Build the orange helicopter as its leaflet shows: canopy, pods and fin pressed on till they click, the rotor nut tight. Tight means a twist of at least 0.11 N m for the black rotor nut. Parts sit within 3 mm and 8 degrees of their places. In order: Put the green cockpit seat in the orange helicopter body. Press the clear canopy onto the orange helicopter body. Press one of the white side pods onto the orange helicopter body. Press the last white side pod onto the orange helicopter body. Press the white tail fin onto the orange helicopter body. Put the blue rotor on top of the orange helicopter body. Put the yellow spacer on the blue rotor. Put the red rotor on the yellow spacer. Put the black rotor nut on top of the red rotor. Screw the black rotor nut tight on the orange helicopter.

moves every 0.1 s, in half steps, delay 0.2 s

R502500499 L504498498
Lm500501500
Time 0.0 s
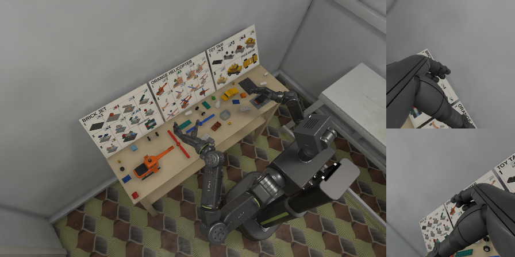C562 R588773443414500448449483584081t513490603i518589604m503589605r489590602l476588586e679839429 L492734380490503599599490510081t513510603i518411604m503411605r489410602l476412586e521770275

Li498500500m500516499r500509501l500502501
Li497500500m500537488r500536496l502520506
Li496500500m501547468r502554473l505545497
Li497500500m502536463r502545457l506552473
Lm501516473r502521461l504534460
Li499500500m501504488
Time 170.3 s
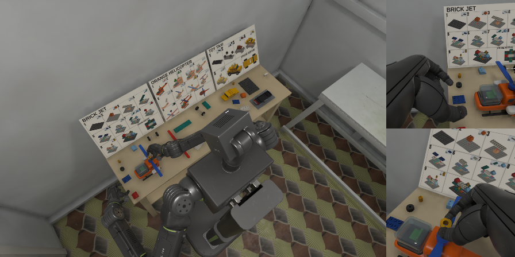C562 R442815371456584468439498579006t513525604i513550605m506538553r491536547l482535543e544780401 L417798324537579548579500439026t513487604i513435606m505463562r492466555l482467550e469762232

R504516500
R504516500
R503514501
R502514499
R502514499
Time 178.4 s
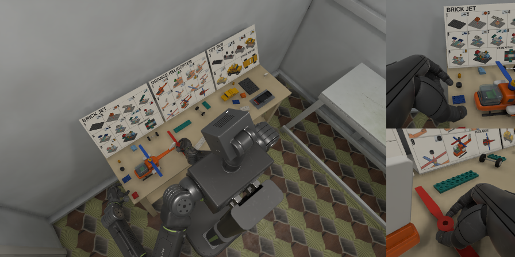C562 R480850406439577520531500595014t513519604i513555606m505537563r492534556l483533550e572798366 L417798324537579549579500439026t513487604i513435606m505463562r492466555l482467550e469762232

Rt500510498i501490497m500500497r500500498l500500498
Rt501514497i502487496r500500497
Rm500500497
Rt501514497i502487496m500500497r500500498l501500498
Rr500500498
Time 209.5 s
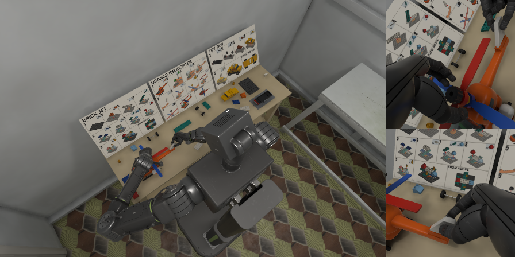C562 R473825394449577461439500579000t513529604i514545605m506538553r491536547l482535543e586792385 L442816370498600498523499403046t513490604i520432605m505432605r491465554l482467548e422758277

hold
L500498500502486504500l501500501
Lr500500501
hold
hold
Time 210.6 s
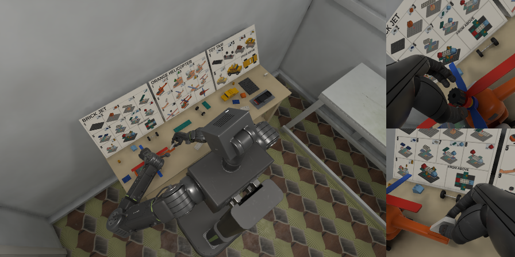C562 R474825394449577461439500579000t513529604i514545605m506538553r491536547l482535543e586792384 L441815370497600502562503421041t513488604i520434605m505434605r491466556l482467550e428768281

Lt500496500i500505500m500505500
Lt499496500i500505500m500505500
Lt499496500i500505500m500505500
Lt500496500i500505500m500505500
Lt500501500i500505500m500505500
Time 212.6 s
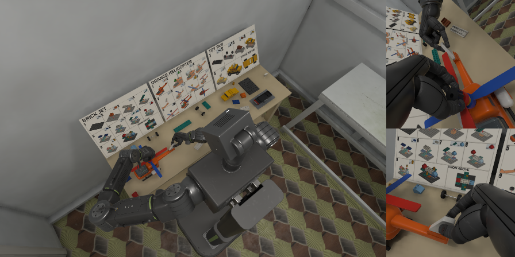C562 R473825394449577461439499579000t514529604i514546605m506538553r491536547l482535543e585792384 L442816369494600500421496439017t515478604i519449605m504448605r492466551l482467545e416750287

L504492498499534498500t500501500m500499500
L504492498500508500500t500501500i500498500m500498500
L504494498500462500500t500502500i500498500m500498500e495490476
L503496501502414499500t500505500i500494500m500494500r500500501
L502498499504374498500t499509500i500488500m500488500r500500502l500500501
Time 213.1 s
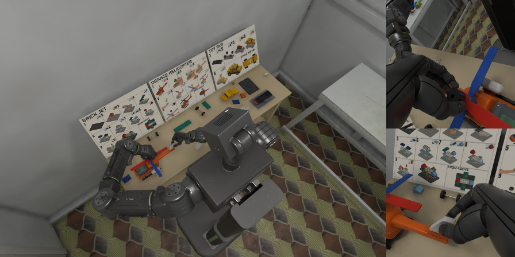C562 R473825394449577461439500579000t514529604i514546605m506538553r491536547l482535543e586792384 L442815370497600502401497485022t515480604i520447605m504446606r492466551l482467546e416751297

L502498499505354497500t498509500i500487500m501488500r500500503l500500503
L504496498507348497500t498506500i500490500e511498415
L507494501509350496500t499502500m501496500l501501502
L508492503511350495500r500500501l500500501
L505492506514346496500r500500501l500500501
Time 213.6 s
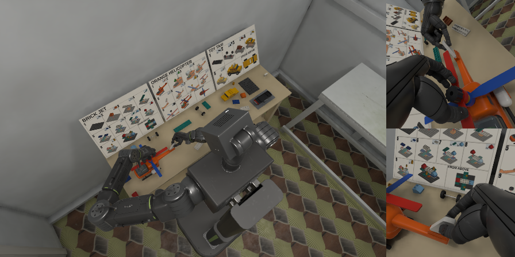C562 R474825394449577461439500579000t513529604i514546605m506538553r491536547l482535543e586792385 L441816370495600499437496423044t513490604i520433605m505433606r492467554l482467548e416749284

L501492506514342498500l500500501
L496492506513342500500
L495494504512376501500e545582530
L496498502508420503500
L500500500
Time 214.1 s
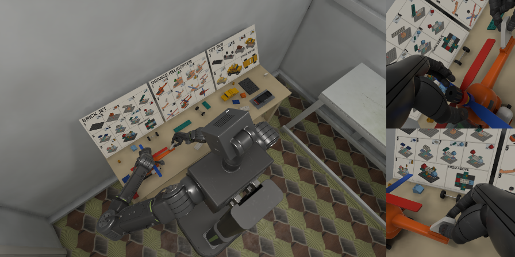C562 R474825394449577461439500579000t513529604i514546605m506538553r491536547l482535543e586792385 L442816370498600499531500405046t513490604i520432605m505431606r492467555l482467550e423760278

hold
hold
Lt500498500i500502500m500502500
Lt500495500i500505500m500505500
Lm500505500
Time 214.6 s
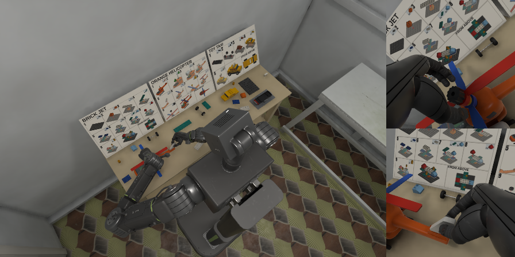C562 R473825394449577461439500579000t513529604i514546605m506538553r491536547l482535543e586792385 L442816370497600502561503421046t513490604i520432605m505431606r492467555l482467550e427767281

Lt500495500i500505500m500506500
Lt500496500i500505500m500506500
Lt500496500i500505500m500506500
Lt500496500i500504500m500506500
Lt499496500i500504500m500506500
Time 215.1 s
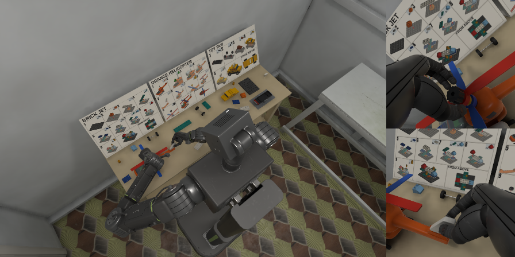C562 R474825394449577461439500579000t513529604i514546605m506538553r491536547l482535543e586792385 L442816370497600501561503421033t513484605i520438605m505439606r492467555l482467550e427767281

Lt499496500i500504500m500506500
Lt500495500i500504500m500501499
Lt500495500i500504500m500500499
Lt500500499i500505500
Lt500496499i500501499m500503499
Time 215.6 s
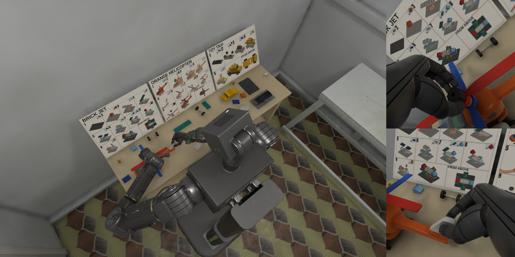C562 R474825394449577461439500579000t513529604i514546605m506538553r491536547l482535543e586792385 L442816370497600501561503421022t512479605i520445605m505446606r492467555l482467550e427767281

Lt501488497i499505498m500507498r500499499l500500499
Lt502482495i499506497m499509497r500500497l501500498
Li499507498m499507497
L502498499500502500500m500507497r500500498l501499498
L502498499500538500500m500508497r500500498l501500498
L504500498498584501500t502483495i499507498r500500498
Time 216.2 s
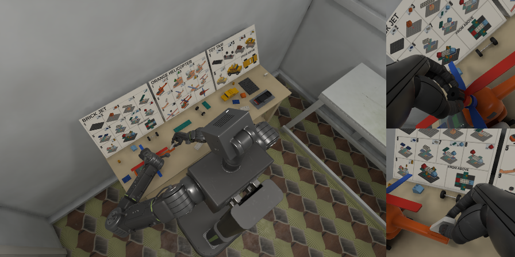C562 R474825394449577461439500579000t513529604i514546605m506538553r491536547l482535543e586792385 L442816370497600501561503421019t512477604i520446605m505446605r492466553l482467548e427767281

L504500498496624502500i499508498r500500498l500500498
L505500496495644503500t501481494i499509498m500509497r500500498l500500498
L503498496496648502500t501479493i499510497m500510496r500500498
L501498497498646501500r500500498l500499498e456420534
L496498500500646500500r500499498
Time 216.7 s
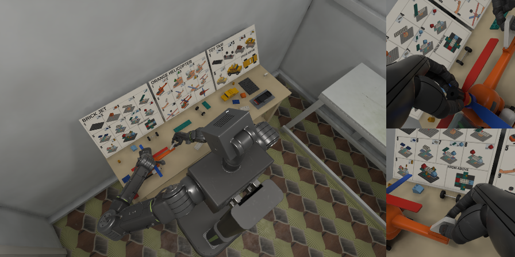C562 R474825394449577461439500579000t513529604i514546605m506538553r491536547l482535543e586792385 L442816370496600500513500401018t513477604i520446605m505446605r492466550l482467545e421757278

L496496502500648500500m500510496
L496496502499652498500
L501496502496656497500e496508604
L503496501498630496500t500490498i499504499m500505499
L503494501498586496500t500501500i500501500m500501500e499498569
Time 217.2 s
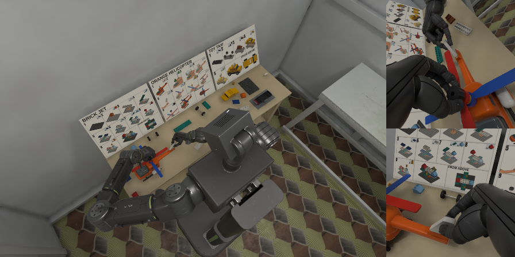C562 R474825394449577461439500579000t513529604i514546605m506538553r491536547l482535543e586792384 L442816369495600500425496434018t513477604i521447605m505446605r492466548l482466544e415747287

L504494500499544498500t500501500i500499500m500499500
L504492498t499501500i500499500m500498500
L504492498500478500500t499501500i500498500m500497500
L502496499502428499500t499503500i500497500m500497500
L502498499504386498500t500509500i500491500m500491500r500501502l500501503
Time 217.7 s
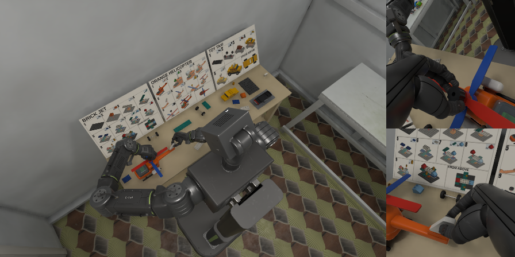C562 R473825394449577461439500579000t513529604i514546605m506538553r491536547l482535543e586792384 L442815370497600502401497485022t514479605i521445605m505445605r492466548l482466544e415748299

L502498499505362497500t500511500i499488500m500489500r500501505
L502496499507356497500t500508500
L505494502507358497500m500495500l500500504
L508494503509360496500r500500502
L509494505512356497500
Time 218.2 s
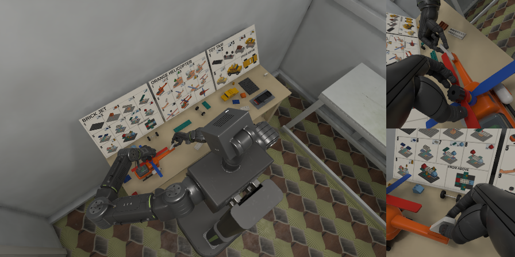C562 R474825394449577461439500579000t513529604i514546605m506538553r491536547l482535543e586792385 L441816370495600500431496428043t513489605i520433605m505434605r492467552l482467546e415746286

L505492506513348498500r500500502
L501492506513342500500
L496490506513352500500
L495492504512392501500
hold
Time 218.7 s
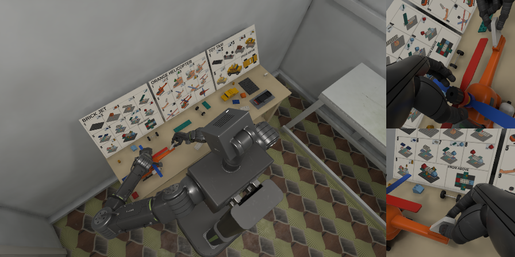C562 R474825394449577461439500579000t513529604i514546605m506538553r491536547l482535543e586792385 L442816370497600498519499402046t513490605i520432605m505432605r492467555l482467550e419755280

L500496500
hold
hold
hold
L502502499
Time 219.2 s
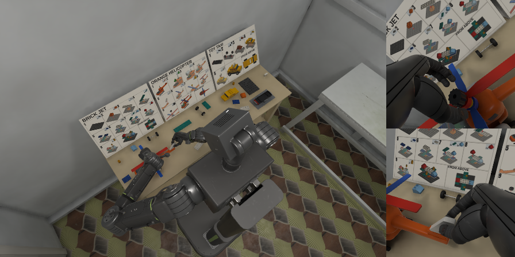C562 R473825394449577461439500579000t513529604i514546605m506538553r491536547l482535543e586792385 L442815370497600502561503421046t513490605i520432605m505432605r492467555l482467550e424764283

L502504499t500497500i500503500m500503500
Lt500495500i500505500m500505500
Li500505500m500505500
Lt500495500i500505500m500505500
Lt500495500i500505500m500505500
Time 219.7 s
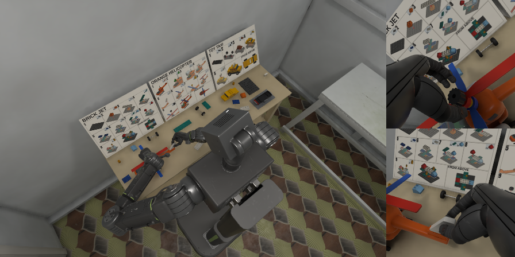C562 R474825394449577461439500579000t513529604i514546605m506538553r491536547l482535543e586792385 L442815370497600502561503421040t513487605i520435605m505435605r492467555l482467550e424764283

Li500505500m500505500
Lt500495500i500505500m500505500
Lt500495500i500505500m500505500
Lt500499500i500505500m500505500
Li500505500m500505500
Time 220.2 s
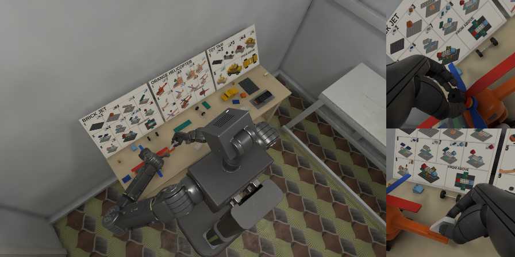C562 R474825394449577461439500579000t513529604i514546605m506538553r491536547l482535543e586792385 L442816370497600502561503421027t513481605i520443605m505443605r492467555l482467550e424764283

Li500505500m500505500
Li500505500m500501500
L504500498500508500500t500497499i500501499m500501499
L504500498498546501500t501487497i499503499m500504498
L505500497496592502500t501480494i498506497m500508496r500500498l500500498
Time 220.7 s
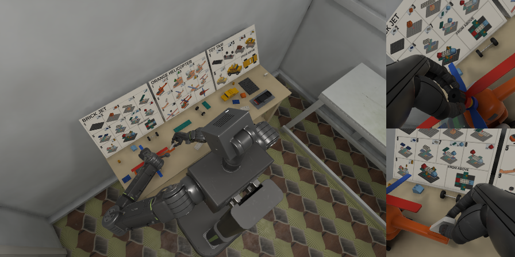C562 R474825394449577461439500579000t513529604i514546605m506538553r491536547l482535543e586792385 L441815371497600502561503421022t513482605i520449606m505447606r492467555l482467550e424764283

L505500497495628503500t501483496i499507498l501500498
L505500496496646502500t501482495i499509497m499509496r500500497
L503498496498648501500t501480494i499510497m499510496l501500498e456406514
L497496499500642500500t501478493m499511496r500500498
L494496501500640500500r500500498l500500498
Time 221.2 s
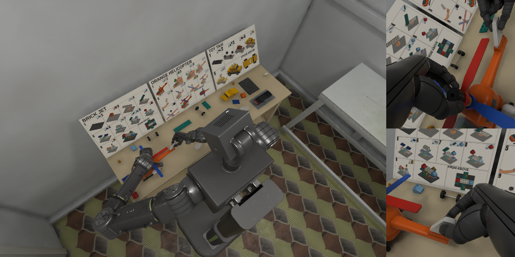C562 R474825394449577461439500579000t513529604i514546605m506538553r491536547l482535543e586792385 L443816370496600499499499400018t513479604i520449605m505448604r492467552l483467548e419754279

L494496501498642501500t502478493r500500498l500500498
L496496502497648499500i498510496r500500498
L501496502497652499500t501480494
Rt500512496i502490496 L503494501498628496500t500491497i499506498m500505498
L503494501500584496500t499500500i500501500m500501500r500500501l500500501
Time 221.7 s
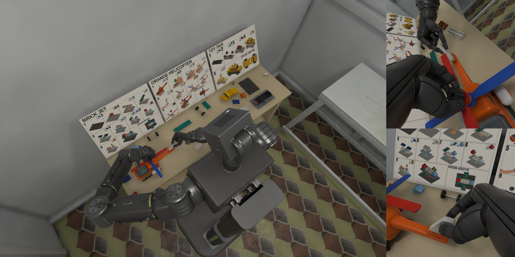C562 R473825394449577461439500579000t514529604i514546605m506538553r491536547l482535543e585792384 L442816369495600500418496443018t514478604i521448605m504447605r492467550l482467545e414744288

L504492500t500501500i500499500m500499500
Lt500501500i500498500m500498500
L504492498500478500500t500501500i500498500m500498500e496490486
L502496499500428500500t500503500i500497500m500497500e494484450
L502498499502386499500t499509500i500490500m500490500r500500502l500500501
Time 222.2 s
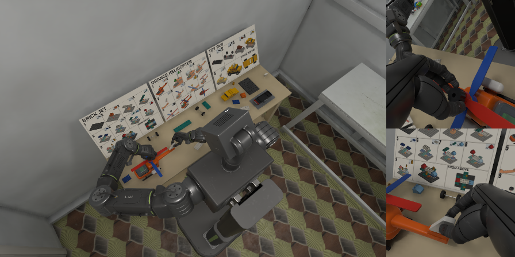C562 R473825394449577461439500579000t514529604i515546606m506538552r491536547l482535543e586792384 L442815370497600502401498485022t514480604i521446605m504445605r492467550l482467546e414746299

L502498499504362498500t499511500i499487500m501487500l500501502
L504498498507356497500t499507500i499489500
L505494502509358496500r499500502l500501502
L510494502511360495500
L509494505512356497500
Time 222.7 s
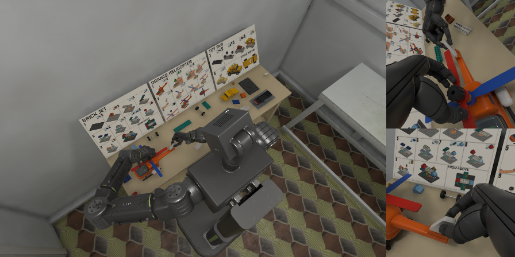C562 R474825394449577461439500579000t513529604i515546606m506538552r491536547l482535543e586792384 L441816370495600499439496421045t513490605i520433605m505432606r492467552l482468547e414743287

L505492506513350498500r500500501l500500501
L499492507513342500500
L496492506513352500500r500499501
L497496504512394501500l500499501
L498500501508438503500r500499501
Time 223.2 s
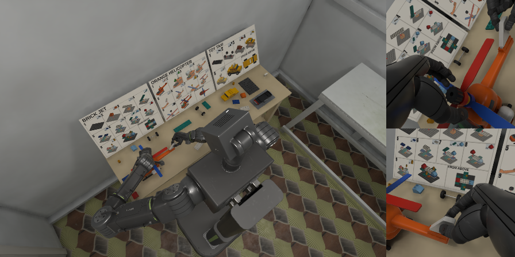C562 R474825394449577461439500579000t513529604i515546606m506538552r491536547l482535543e586792385 L442816370498600499529499404046t513490605i520432605m505432606r492467554l482468549e418753280

hold
hold
hold
Lt500496500i500504500m500504500
Lt500495500i500505500m500505500
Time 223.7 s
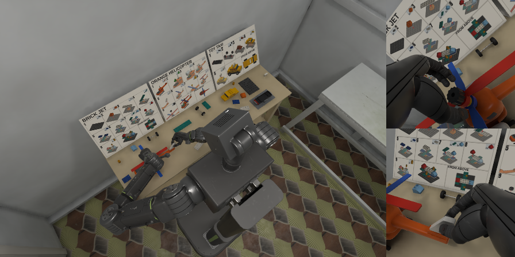C562 R473825394449577461439500579000t513529604i515546606m506538552r491536547l482535543e586792385 L442816370497600502561503421046t513490605i520432605m505432606r492466555l482467550e423762284

Lt500495500i500505500m500505500
Lt500496500i500505500m500506500
Lt500496500i500505500m500506500
Lt500496500i500505500m500506500
Lt500496500i500505500m500506500
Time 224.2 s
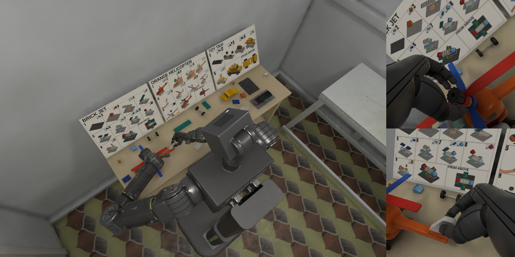C562 R474825394449577461439500579000t513529604i515546606m506538552r491536547l482535543e586792385 L442816370497600502562504421034t513485605i520438605m505439606r492466555l482467550e423762284

Lt500496500i500505500m500506500
Lt500495500i500505500m500506500
Lt500495500i500505500m500506500
L502498499500514500500t499500500i500505500m500501499
L504500500498556501500m500500499
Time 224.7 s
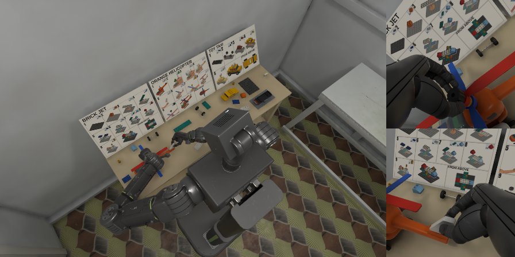C562 R474825394449577461439500579000t513529604i515546606m506538552r491536547l482535543e586792384 L442816370497600502562504421022t513480605i520446605m505446606r492466555l482467550e423762284

Rt502511496i501489496 L504500498496600502500t500491498i499503499m500506498
L505500496494634501500t501481495i499506498m500510497r500500498l501500498
L502498495496648500500t502474491i498509496m499513495e459406493
L500498496497646499500r500500497
L497496499500638500500t501477492m499514494l501500498e464420541
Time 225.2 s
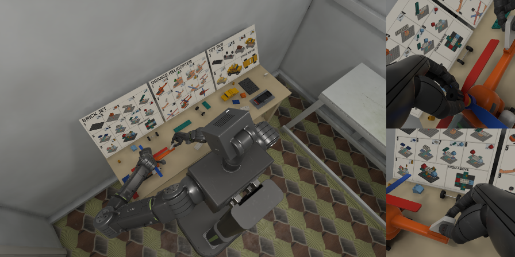C562 R474825394449577461439500579000t514529604i515546606m506538552r491536547l482535543e586792384 L442816370496600499515500401018t513478605i520448605m506447606r492466554l482467549e419755280

L494496501500634500500i499509497r500500498
L495496503500634500500t500479493r500500498l500500498
L496496502500642500500
L501496502499648498500t498480493i499509497m500513495r500500498
L503494501498626496500t499490498i499504499m500506498r500500499
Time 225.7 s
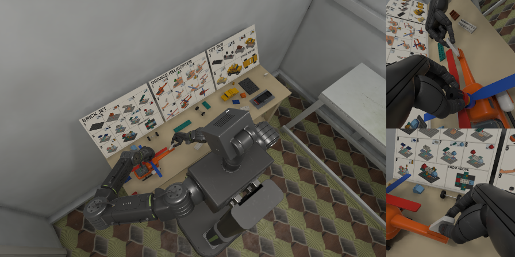C562 R473825394449577461439500579000t514530604i515546606m506538552r491536547l482535543e586792384 L442816369495600500430496428017t515477604i520449605m505447606r492466551l482467546e413742287

L505492502498584496500t500501500i500499500m500500501r500500501l500500501
Lm500499500
L506492499t500501500i500498500m500498500
L504492498500478500500t499501499i500498500m500498499
L504494498502428499500t499502499i500496500m500497499e495486452
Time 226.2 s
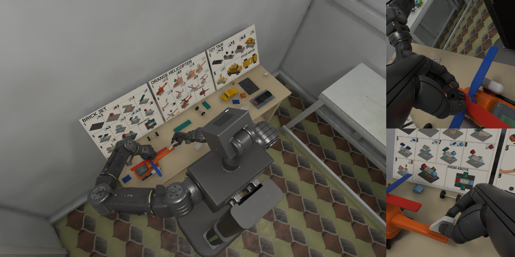C562 R473825395449577461439500579000t514530604i515546606m506538552r491536547l482535543e586792384 L442816370497600502401497485021t516480605i520447605m505446606r492466551l482467547e414744300

L502498499504388498500t498508499i500490500m500490499r500500502l501500501
L502498499504368498500t498511500i500486500m500487500l500500501
L502498499505364497500t498508500r500500503l500500501
L504496500507366497500m501495500l500500501
L507494501509368496500l500500501
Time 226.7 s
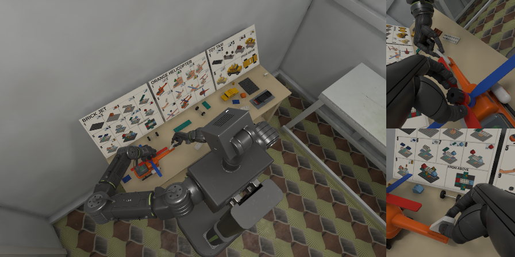C562 R474825394449577461439500579000t514530604i515546606m506538552r491536547l482535543e586792384 L441816370495600500423496436041t514488604i520435605m505434605r492466553l482467548e413742291

L508494503511362495500r500500501l500500501
L504492505512354497500l500500501
L501492506513344500500
L496492506513344500500
L495492504512380503500l500500501
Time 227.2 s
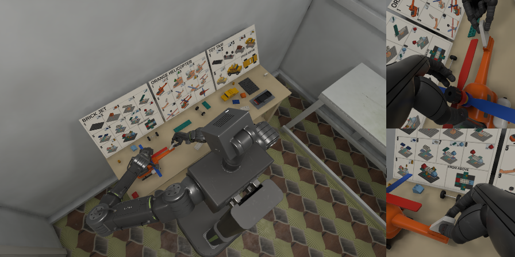C562 R474825394449577461439500579000t514530604i515546606m506538552r491536547l482535543e586792385 L442816369497600498503498400047t513491604i520432605m506432605r492466555l482467549e416746281

L497492504510426502500
hold
L502498499
hold
hold
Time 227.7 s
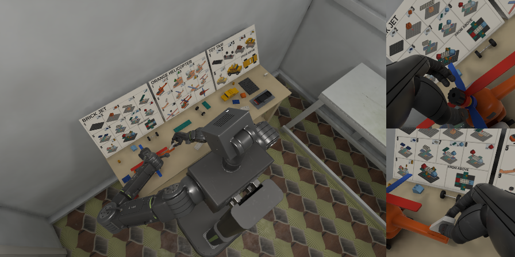C562 R474825394449577461439500579000t514530604i515546606m506538552r491536547l482535543e586792385 L442815371497600502560503420047t513491604i520432605m506432605r492466555l482467550e421759285

L502502499
L502506499t500496500i500503500m500503500
Lt500494500i500505500m500505500
Li500505500m500505500
Lt500496500i500505500m500505500
Lt500496500i500504500m500505500
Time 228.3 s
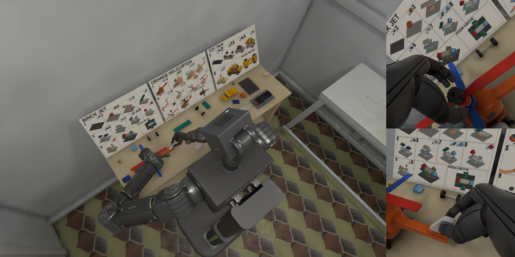C562 R474825394449577461439500579000t514530604i515546606m506538552r491536547l482535543e586792384 L442816370497600502561503421042t513488604i520434605m506434605r492466555l482467550e421760285

Li500504500m500505500
Lt500497500i500504500m500505500
Lt500497500i500504500m500505500
Lt499497500i500504500m500505500
Lt499497500i500504500m500501499
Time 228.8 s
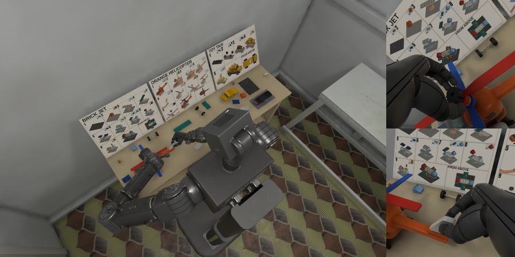C562 R474825394449577461439500579000t514530604i515546606m506538552r491536547l482535543e586792384 L442816370497600502561503421029t513482604i520441605m505442605r492466555l482467550e421760285

Lt500497500i500504500m500500499
Lt500496500i500504500
L502500499500508500500t500501500i500504500
L502500499498546501500t500499500i500501500
L504500498496592502500t501491498i499504499m500504499r500500499l501500499
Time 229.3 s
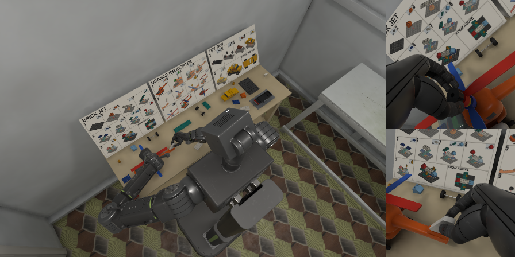C562 R474825394449577461439500579000t514530604i515546606m506538552r491536547l482535543e586792384 L442816370497600502561503421022t513479604i520446605m506444605r492466555l482467550e421760285

L505500496495628503500t502482495i499507497m499508497r500500498l501500498
L504498494495646503500t502478492i498510496m499510496r500500497
L503496496498644501500t501480493l501500498e461406516
L499496498500636500500t500481494i498510497m500511497r500500498l500500498
L495494503500628500500r500500498
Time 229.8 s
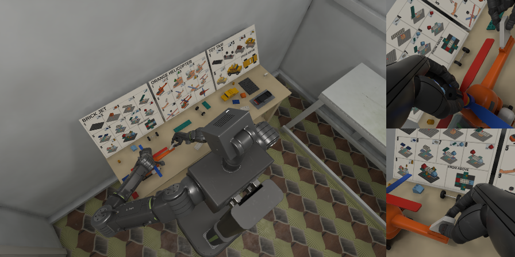C562 R474825394449577461439500579000t514530604i515546606m506538552r491536547l482535543e586792384 L442817370496600499509499400017t514476604i520448605m505445604r492466554l482467549e417751281

L493496503500626500500i499509497r500500498l500500498
Rt501510497i501488495 L495494504500630500500m500510496r500500498
L501496502499640498500
L503494501498638496500t499486496i499506498m500507497r500500499l500500499
L505494502498604496500t500496499i500502499m500502499r500500501l500500501
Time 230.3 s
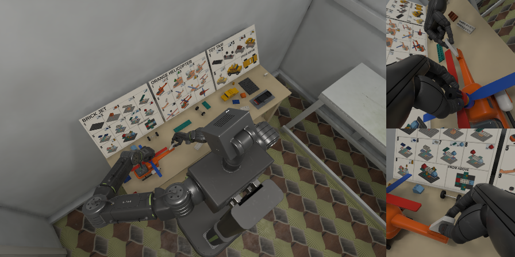C562 R473825394449577461439500579000t514530604i515546606m506538552r491536547l482535543e586792384 L442816369495600500429496430016t514476604i520449605m505445605r492467551l482467546e412740290

L507492501498562496500t500501500i500499500m500499500l500500501
L506492499i500498500m500498500
L506492499500500500500t499501499i500498500m500498500
L504494498502452499500t499501499i500497500m500497500e494484469
L503496501502408499500t499505500i500492501m500494501r500500501l500500501
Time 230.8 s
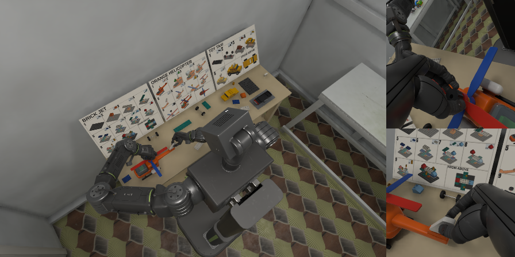C562 R474825395449577461439500579000t514529604i514545605m506538552r491536547l482535543e586792385 L442816370497600502401497485020t515479604i520448605m504444605r492467551l482467546e413742301

L500498500504378498500t498511500i500486500m501489500r500500502
L502498499505368497500i500487500m501490500r500499503l500500502
L504496498507370497500t499506500
L507494501509374496500r500500502
L510494502509376496500l500500501
